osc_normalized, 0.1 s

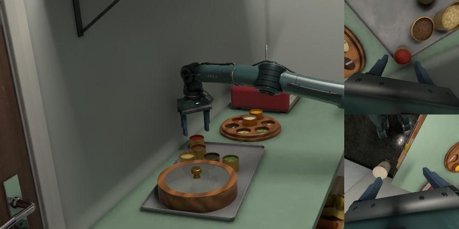R 415 31 290, 0 0 -100, 0 100 0, 110. L 434 670 72, 1 0 -100, -14 99 -1, 71. Base. Camera -1095 1052 705, 92 -18 -34, -22 -97 -8

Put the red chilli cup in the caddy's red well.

[0.000, 0.000, 0.000, 0.000, 0.000, 0.000, -1.00, -0.004, 0.001, -0.015, 0.000, 0.000, 0.000, -0.28, 0.000, 0.000, 0.000]
